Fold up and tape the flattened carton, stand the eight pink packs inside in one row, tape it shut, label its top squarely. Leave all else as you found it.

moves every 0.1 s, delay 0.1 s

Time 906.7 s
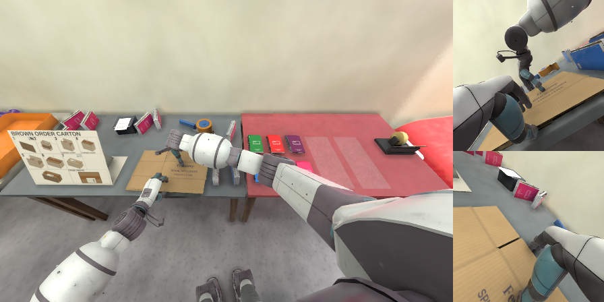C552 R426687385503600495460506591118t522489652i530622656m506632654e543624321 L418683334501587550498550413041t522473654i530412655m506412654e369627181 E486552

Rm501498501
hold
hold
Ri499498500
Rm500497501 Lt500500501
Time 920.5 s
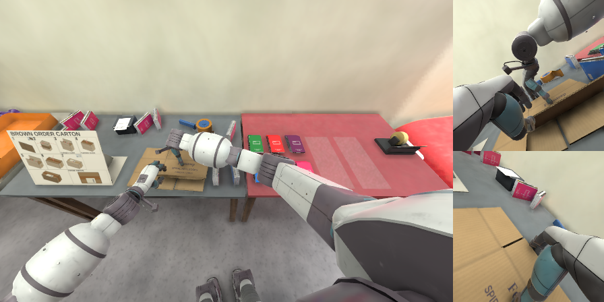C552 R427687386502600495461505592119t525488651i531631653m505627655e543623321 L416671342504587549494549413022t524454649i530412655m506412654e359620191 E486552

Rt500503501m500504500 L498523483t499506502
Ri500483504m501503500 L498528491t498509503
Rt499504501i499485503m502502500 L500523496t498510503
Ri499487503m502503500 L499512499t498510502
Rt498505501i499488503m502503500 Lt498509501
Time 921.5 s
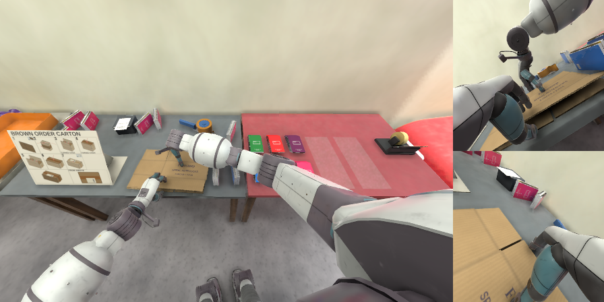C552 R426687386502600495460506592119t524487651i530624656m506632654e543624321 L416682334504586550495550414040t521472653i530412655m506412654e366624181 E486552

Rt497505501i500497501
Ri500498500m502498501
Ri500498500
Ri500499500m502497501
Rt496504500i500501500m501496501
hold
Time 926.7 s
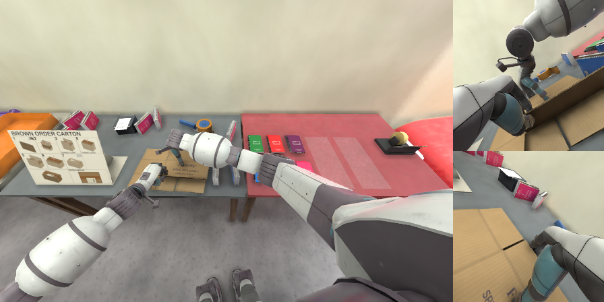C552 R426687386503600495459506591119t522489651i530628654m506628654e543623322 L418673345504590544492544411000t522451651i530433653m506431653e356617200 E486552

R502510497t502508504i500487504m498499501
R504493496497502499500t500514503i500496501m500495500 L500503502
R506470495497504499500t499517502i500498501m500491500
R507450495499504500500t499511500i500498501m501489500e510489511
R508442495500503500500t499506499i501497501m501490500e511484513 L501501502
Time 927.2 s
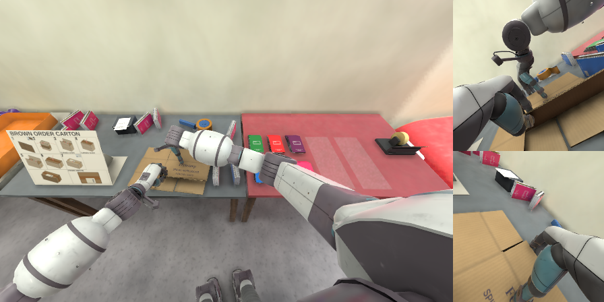C552 R429679384503600493462508592103t522503654i529631653m505622655e545623321 L418673344504590544492544411000t522451651i530433653m506431653e356617198 E486552

R517449493499502500500t499506499i501498501m500501500e518487510 L501499502498500501500
R528457493t500509499e527490507 L500494502496500501500t502481493i500510496m500504498
R537465494499501499500t500511500m500505500e534492505 L500490503495499501500
R541468494t500511500e537492504 L501488503494500500500
R542470493t500511501e538492502 L501488502493500500500
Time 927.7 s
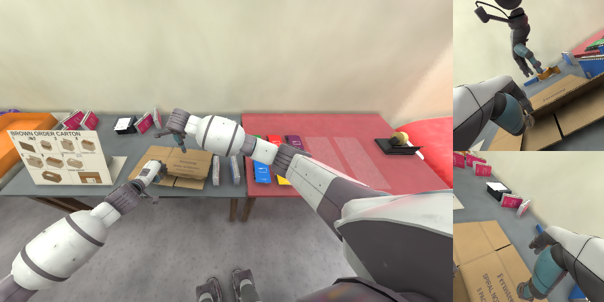C552 R441655382502600494465507594090t522515653i530629654m506621655e557617326 L418670346503592540492540409000t522451652i530433653m506431653e354615203 E486552

R542470492t500508500e539491501 L499487503493500501500
R542471491t500507500 L500485504493500501500
R542472488t500506500 L501483505492500501500
R542472486t500505500 L501479506490500501500
R542473483t500505500 L501476507489500501500
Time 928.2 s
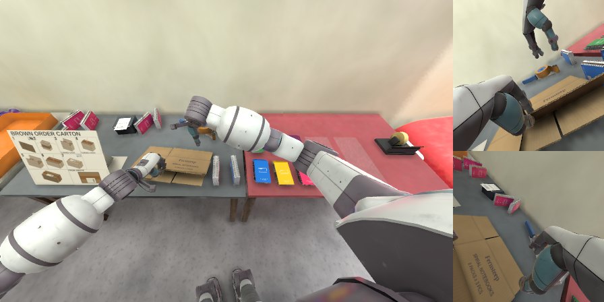C552 R462640377502600494465507594078t522527653i530629654m506621655e577613326 L418661348502596528492528404000t522451652i530433653m506431653e349608211 E486552

R542474481t500505500 L501475508488500501500
R541474480t500506500e539487494 L501475509487500501500
R537473478t500497499i500497501m500499500 L501473510486500501500
R532471475t500507497i500488503m500494500 L501472511485500501500
R521471470t499497500i500498501m500498500 L500471512483500501500
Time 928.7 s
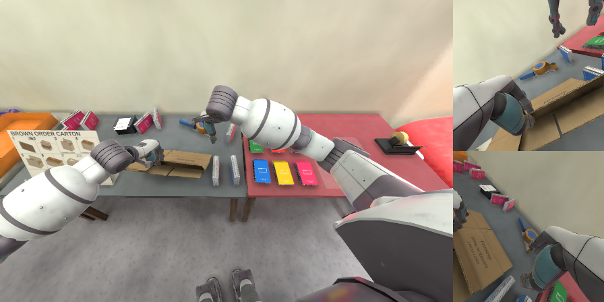C552 R482625367502600494465507594072t522531653i530627654m506621655e596607323 L418648352501600507491507401000t522451652i530433653m506431653e346601227 E486552

R511471467t500501501i500498500m500496500 L500472514481500502500
R504475469t500500502i500501498m500495500 L501473515480500502500
R502480476t500498500i500496498m500491499 L501476515479500502500
R501488485t500500499m500490500 L501479514479500502500
R501495493t500501500i500495499m500489500 L501481515480500502500
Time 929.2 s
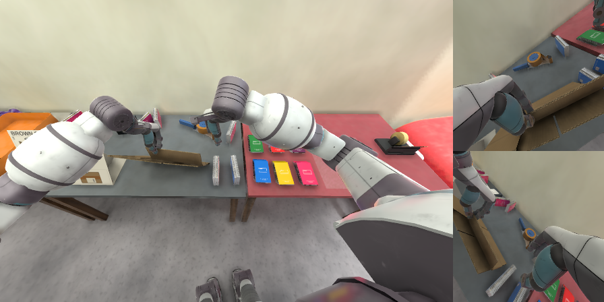C552 R487613352502600494465507594061t521532653i530617655m506611654e600605323 L419633357498596473491473404000t522451652i530433653m506431653e351596252 E486552

Rt500499500i500493500m500489500 L502484515480499502500
R500500500499500500500i500490500m500489500 L501485514481499502500
R500500500t500499500i500489500m500489500 L501490509487500501500
Ri500489500m500489500 L500496504
Ri500489500m500489500
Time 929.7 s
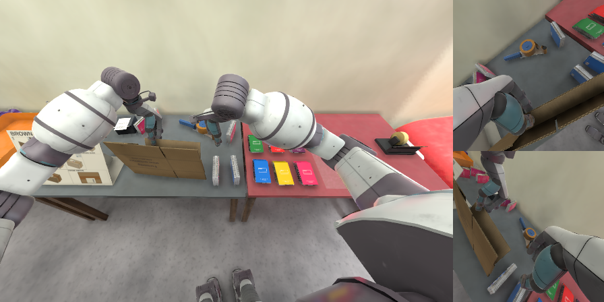C552 R487612351503600492465508594048t521531653i530604655m506594655e599604323 L419625361496584446492446416000t522450652i530433653m506430653e361591273 E486552

Rt500501500i500489500m500489500
Rt500502500i500489500m500495500 L500500500
Ri500489500m500496500
R501501501t500503500i500489500 L501501501499500500500i499512495
R501501501t500507498i500495499m500496499
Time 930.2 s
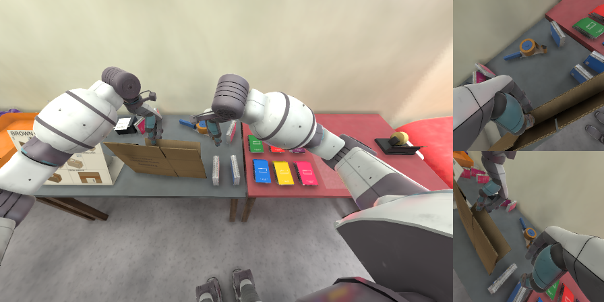C552 R487612351503600492465508593032t522533653i529587655m506582655e599604324 L419626362496584446493446416000t522450652i530433653m506430653e361591274 E486552

Rt500499500i500499500m500499500 L501500500
Rt500500501i500498500
Rt500504499i500495499m500499499
Rt500499500i500499500m500501500
R495500507t500501500i500499500m499500500 L500497502500499500500
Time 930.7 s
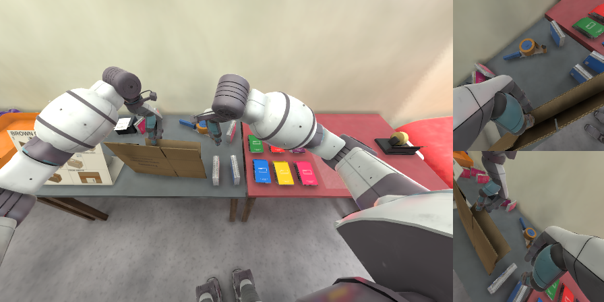C552 R487612351503600492465508593023t522537653i529580654m506580654e599604324 L420626362496584446493446416000t522450652i530433653m506430653e361591274 E486552

R480498522500501500500t500502500i500499500m500499500e480496513 L501488506500498500500
R467496536t500499500i500501500m500500501 L502483511500497500500
R460495543500502500500t500499500i501500500 L501488515500496500500
R460497544500502500500m500501500 L501495516499495500500
R461496543500502500500 L503498517500494500500
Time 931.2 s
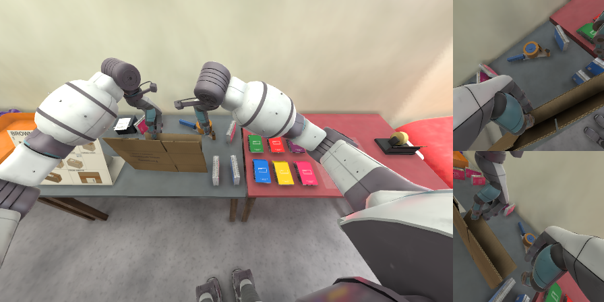C552 R474610366503600492468509594025t521536653i530581654m506580655e587602330 L420621366498584446497446416000t522450652i530433653m506430653e363588278 E486552

R463495541i500499500 L504498521500493500500
R465495538501502501500e464488515 L505502528500490500500e514495519
R471497531 L507507538500487500500
R484498519 L508512547500485501500
L508513544501486501500
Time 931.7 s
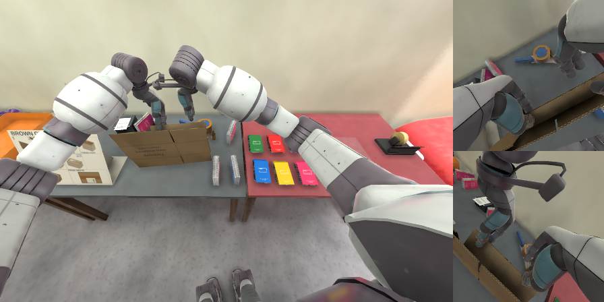C552 R457608385503600491470510595025t521535653i530580654m506581654e567597339 L424622382509583445512445418000t522450652i530433653m506430653e371587287 E486552

L506508525501492501500
hold
hold
R498500498
hold
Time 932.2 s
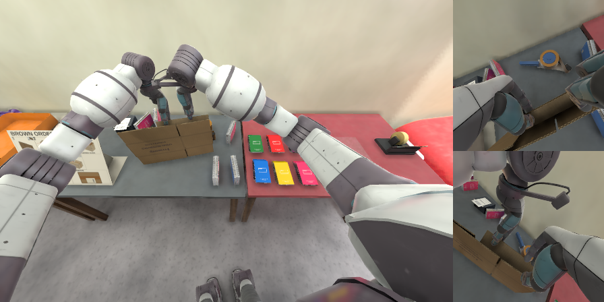C552 R456608386502600492470509595025t521535653i530580654m506581654e566597339 L425624391513584447520445419000t522450652i530433653m506430653e378586295 E486552

hold
R500500501
hold
hold
hold
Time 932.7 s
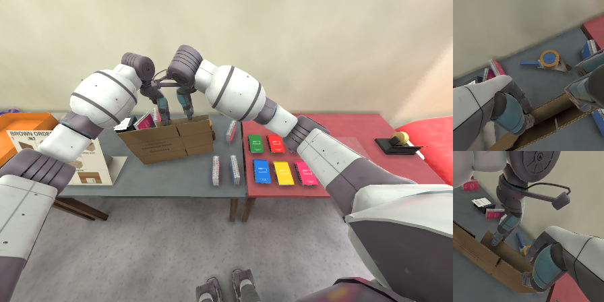C552 R456608386502600492470509595025t521535653i530580654m506581654e566597339 L425625390513584447520445419000t522450652i530433653m506430653e378586294 E486552

hold
R500517500500503500500
R499533499500506500500
R499536499500506500500
R500527500
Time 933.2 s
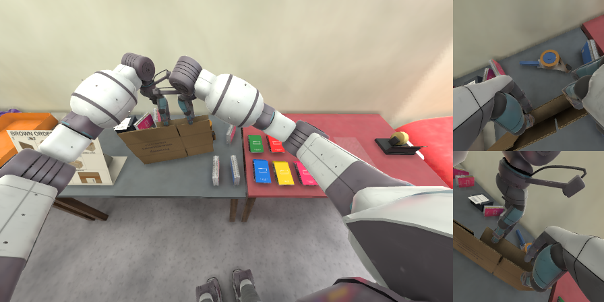C552 R456617385502600491475509596025t521535653i530580654m506581654e566600337 L425625390513584447520445419000t522450652i530433653m506430653e378586294 E486552

R500522500
R501522499
R500514500e503503498
R500505500
R500500500500500500500
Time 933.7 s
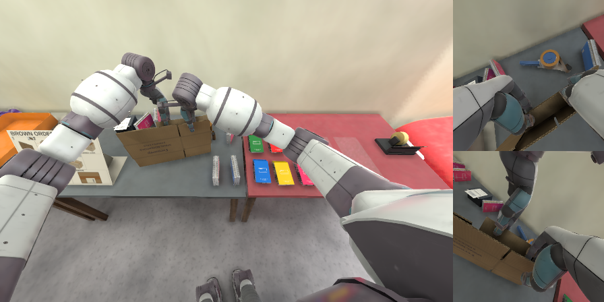C552 R456626385502600492476508597024t521535653i530580654m506580654e567605334 L425625390513584447521445419000t523450652i530432653m506432652e378586294 E486552

Rt500501500m500499500 Li499514495m500502500
Rt500504500i500496500m500496500 L500500499500500499500
hold
Rt500504500m500496500
Rt500504500i500496500m500496500
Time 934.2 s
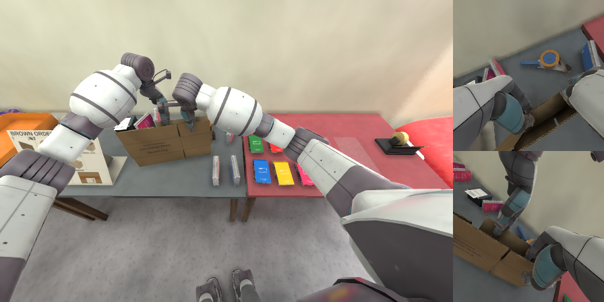C552 R456626385502600492476509597018t521539653i530577654m506577654e567605334 L425625390514584447520445419000t522450652i529432654m506431653e378586294 E486552

Ri500496500m500496500
Rt500503500i500496500m500496500
Rt500503500i500496500m500496500
Rt500504500i500496500m500496500
Ri500496500m500496500
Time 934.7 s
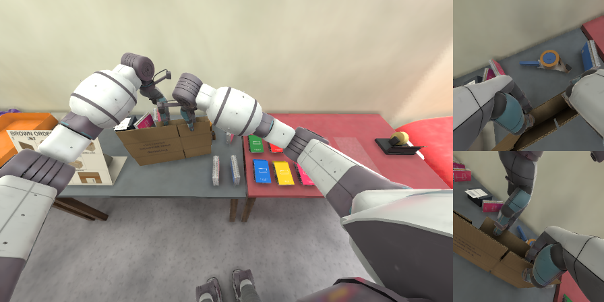C552 R456626385502600492476509597007t522543653i530571654m506571654e567605334 L425625390514584447520445419000t522450652i529432654m506431653e378586294 E486552

Rt500504500i500496500m500496500
Rt500504500i500496500m500499500
Rt499500500i500499500
Rt500508497i499496498m500498499
Rt502516494i499490496m500494497
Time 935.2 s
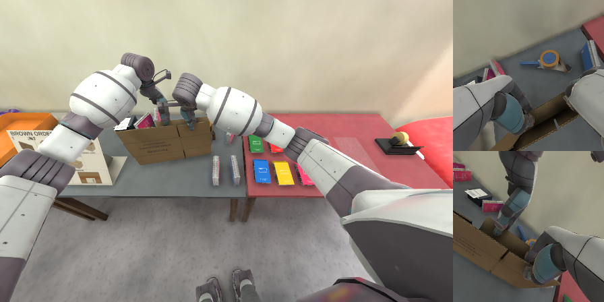C552 R456626385502600492476509597002t522546653i530568655m506568654e567605334 L425625390514584447520445419000t522450652i529432654m506431653e378586294 E486552

R500500500t503522491i499487494m500492496
hold
Ri500487494
Rm501492497
hold
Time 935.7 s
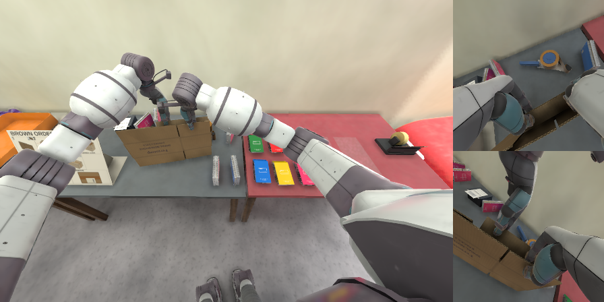C552 R456626385502600492476509597000t522548652i530566654m505567654e567605334 L425625390514584447520445419000t522450652i529432654m506431653e378586294 E486552

Rt502520493i499487495
hold
hold
R500499500 Lt501483493i500514494
R500499499
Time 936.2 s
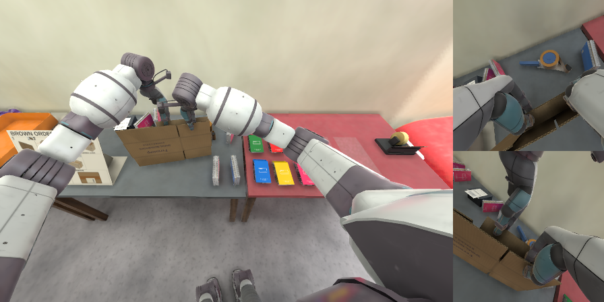C552 R456626385502600492476508597000t522548653i530566654m506567654e567605334 L425625390514584447520445419000t522450652i529432654m506431653e378586294 E486552

R500499499
hold
hold
R500499499500490500500 L497499504
R501498498500479500500 L494498507
R502498498500474500500 L492498510
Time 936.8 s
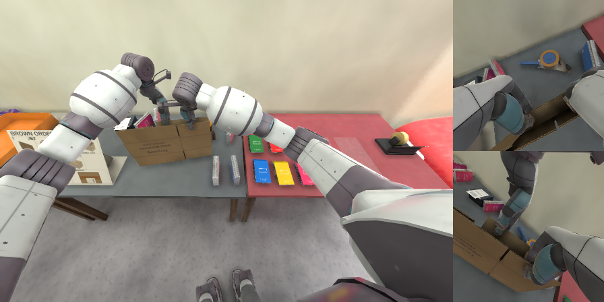C552 R456626385502600492471508595000t522548653i530567654m506567654e568605334 L425625391514584447520445419000t522451652i529432653m506431653e378586294 E486552

R503499498499474500500 L491499511
R502499498499474500500 L490500512
R503499499500474501500 L488499513
R503500499500474501500 L486499512
R503500499499474500500e511490503 L485499511
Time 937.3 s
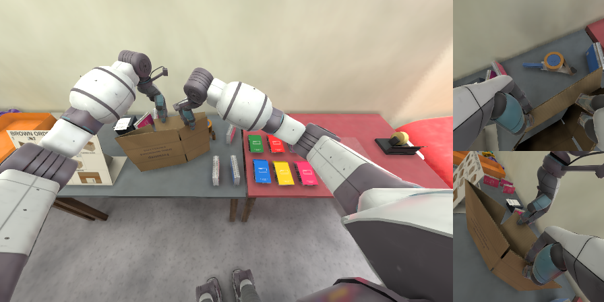C552 R456625384506600494431508572000t522548653i530567654m506566654e576601335 L421624396514584447520445419000t522451652i529432653m506431653e380584297 E486552

R503499500499474500500 L484500510
R503500500499474500500 L484500509
R503501500499474500500 L483500507
R503500500499474500500 L482499506
R503499500499474501500 L482499504
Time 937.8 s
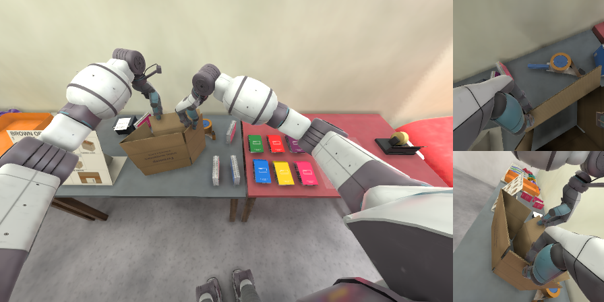C552 R457625383508600497406509534000t522548653i530567654m506566654e579597336 L413624401514584447520445419000t522451652i529432653m506431653e381581299 E486552

R503500500499474500500 L482500502
R503500500500474500500 L482500500
R503499501500474500500 L482499499
R503500501499474499500 L482500497e491495495
R503500501499474499500 L483500496
